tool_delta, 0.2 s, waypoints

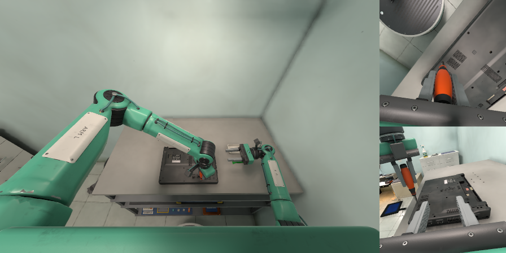R 226 644 390, -99 12 -1, -1 0 100, 50. L 64 641 276, 0 100 0, -49 0 87, 26. Base. Head 0 46. Camera 762, 0 72 69, 100 0 0

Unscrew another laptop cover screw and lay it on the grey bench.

R500500500 L500500500500500611474 B500500500 E503500
